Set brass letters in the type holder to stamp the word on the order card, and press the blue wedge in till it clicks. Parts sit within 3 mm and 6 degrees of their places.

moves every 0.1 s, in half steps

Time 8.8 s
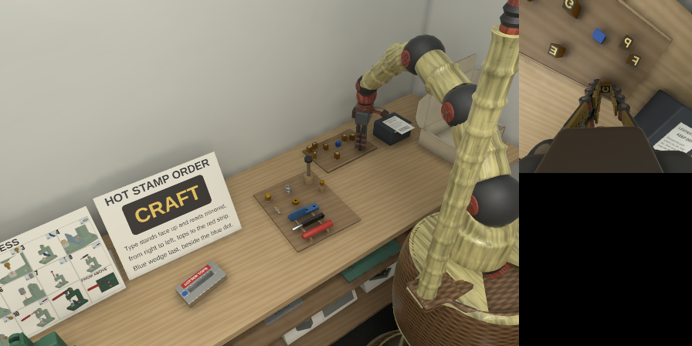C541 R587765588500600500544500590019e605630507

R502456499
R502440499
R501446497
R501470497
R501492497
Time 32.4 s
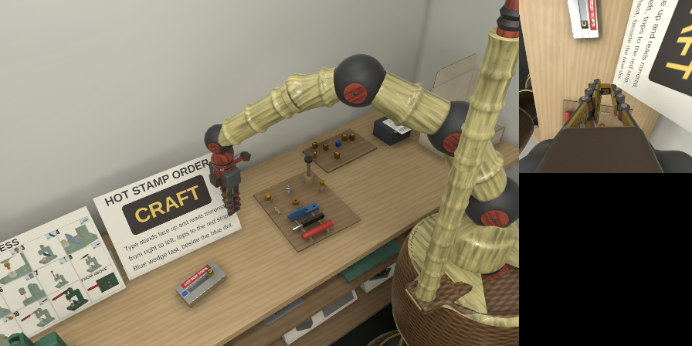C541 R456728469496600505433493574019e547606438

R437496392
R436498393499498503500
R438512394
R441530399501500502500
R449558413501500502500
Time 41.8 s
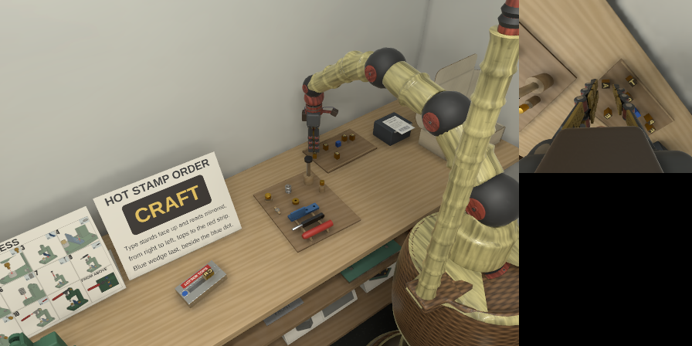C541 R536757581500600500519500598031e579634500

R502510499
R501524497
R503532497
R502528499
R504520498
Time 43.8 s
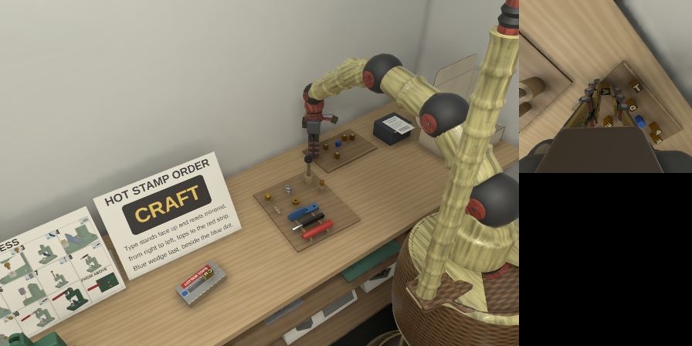C541 R536766581500600500519500598019e578639502

R502466499
R504448498502500499500
R503438497
R501454497
R502480499
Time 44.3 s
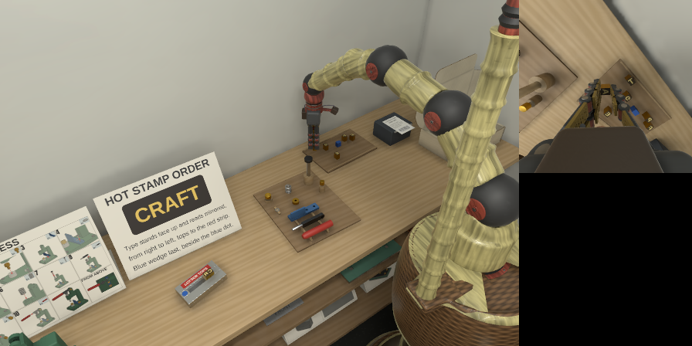C541 R536755581500600501519499598019e579631499

hold
hold
hold
hold
R505494496
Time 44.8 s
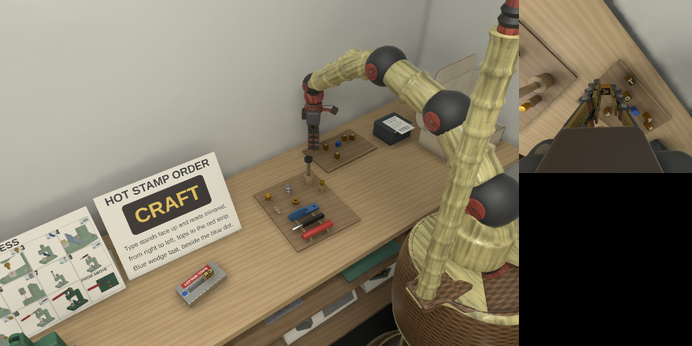C541 R536755581500600501519499598019e579632500

R506494498
hold
hold
hold
R499478492
R494454485
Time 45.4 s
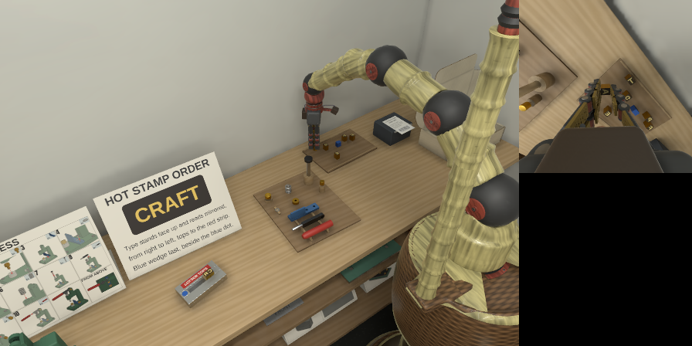C541 R536754581500600500519500598019e579631499

R487420475500496500500
R479398465498494501500
R470388454500490500500
R463392444499486498500
R454404430499484498500
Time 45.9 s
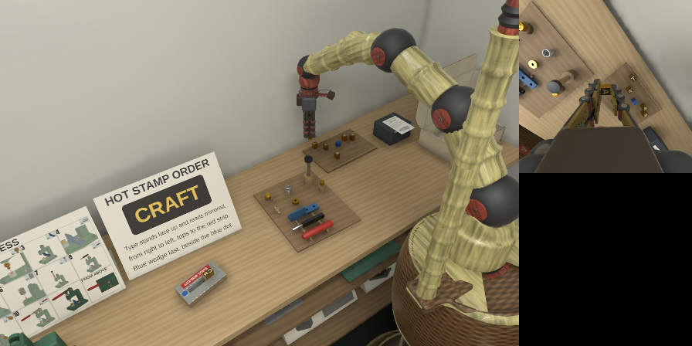C541 R530731571500600501512499599019e579614488

R445418419500484500500
R437442407500482500500
R435460401500482500500
R431480397500482500500
R428490396500482500500
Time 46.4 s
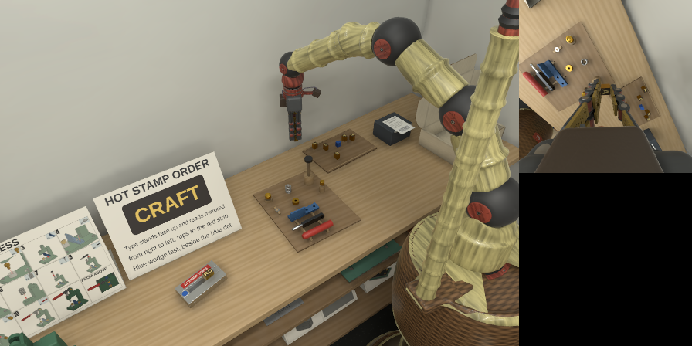C541 R513718548500600503496497600019e574602472

R429496393498482501500
R430496395498484501500
R431494397501484502500
R430496395501482502500
R428494396501482502500
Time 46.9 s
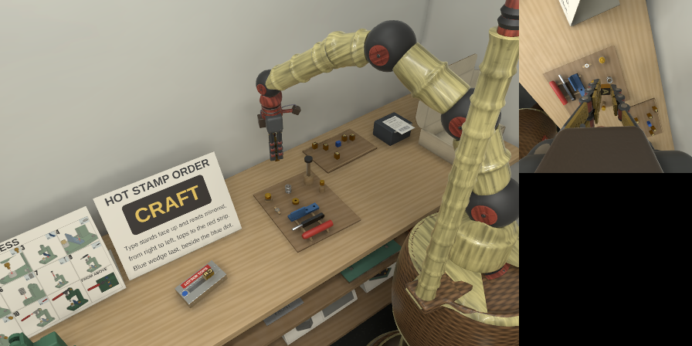C541 R494718521500600504481496598019e567599459

R430496395500484500500
R430498395500484500500
R431498397499482503500
R429496397499482503500
R431496397501482502500
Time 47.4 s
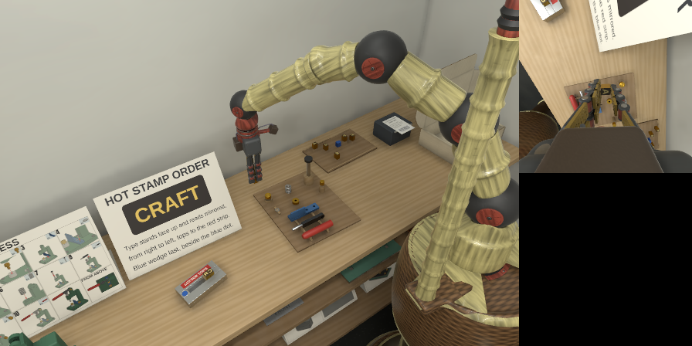C541 R475718494499600504466495594019e559599447

R430496395501482502500
R430496395501482502500
R428494396501484502500
R428496396499484503500
R428494396499482503500
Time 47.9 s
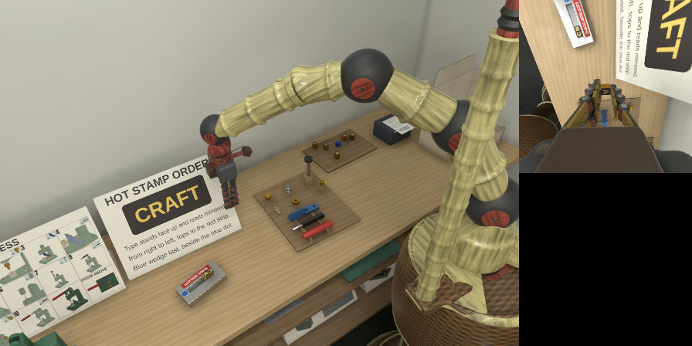C541 R456718467498600506452494588019e549603435

R431498397501482502500
R431504397501484502500
R434518400501484502500
R440544408500482504500
R448570422500482504500
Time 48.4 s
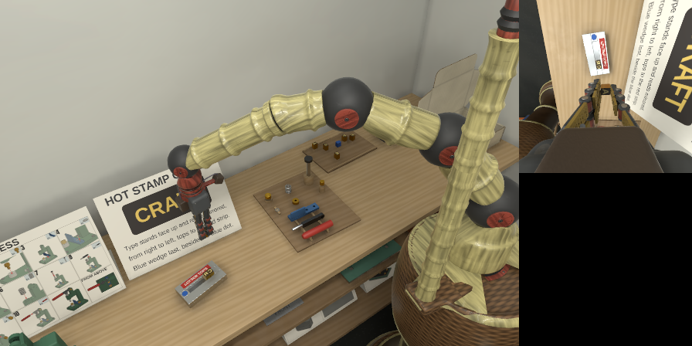C541 R438722441496600506439493579019e538612424

R463594442499486503500
R475608461501490502500
R488610477
R498600490
R503570497499498503500
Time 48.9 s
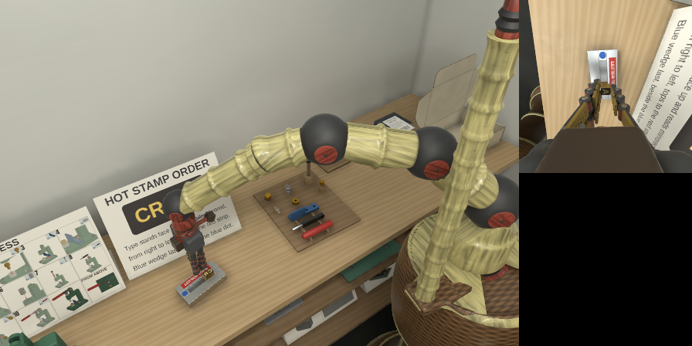C541 R431749431496600506433493574019e527629419

R504542500
R503514503
R505506502
hold
hold
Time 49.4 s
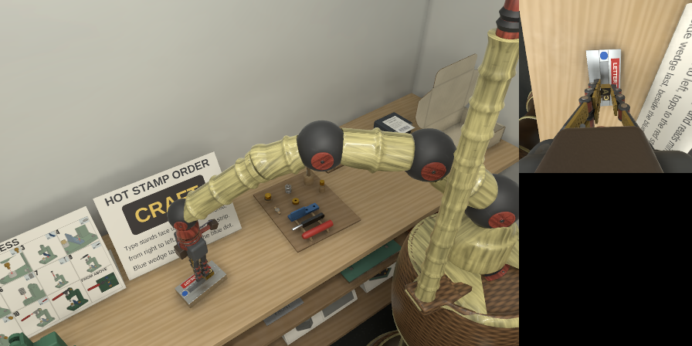C541 R431756431495600506433492574019e526632420

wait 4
R503496501
hold
hold
hold
R504504498
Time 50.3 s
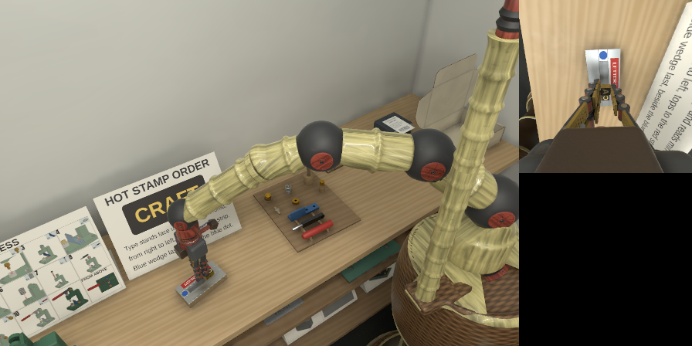C541 R431756431495600506433492574019e526633420

R504514498501502502500
R504520498
R501516497
R501514497
R504512498
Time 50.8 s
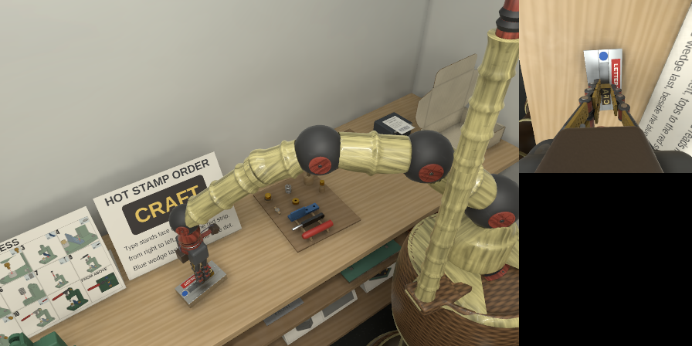C541 R431761431495600506434492574019e525635420

R504510500497500497500
R503508503493500494500
R504506505493500494500
R504502505
R505496502497500499500
